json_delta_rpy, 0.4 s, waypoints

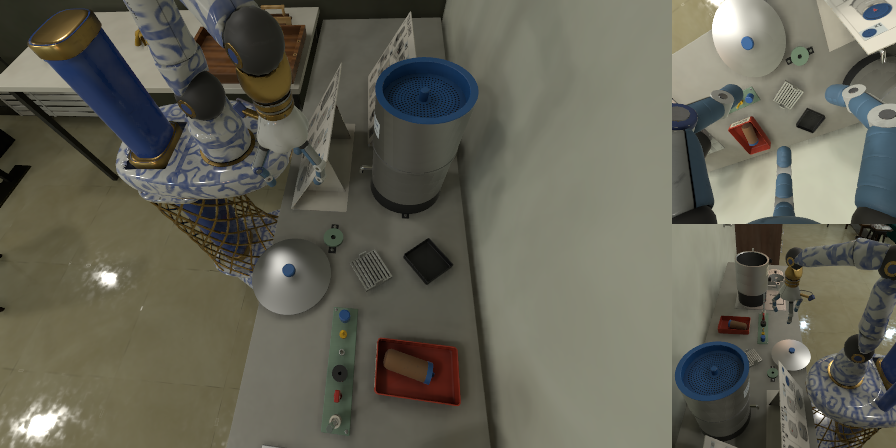R 325 -204 1130, 1 1 -100, 82 57 1, 88, tips 0 -52 147, 45 26 146, -45 26 146. Camera 478 -576 1593, -11 48 -87, 99 10 -7

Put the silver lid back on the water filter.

{"arm": {"position": {"x": -67.3, "y": -72.2, "z": -127.6}, "rotation": {"roll": -0.5, "pitch": 0.5, "yaw": 0.0}, "thumb": {"thumb_x": 0.0, "thumb_y": -0.1, "thumb_z": -0.2}, "index": {"index_x": 0.3, "index_y": 0.3, "index_z": 0.0}, "middle": {"middle_x": -0.2, "middle_y": 0.2, "middle_z": 0.0}}}
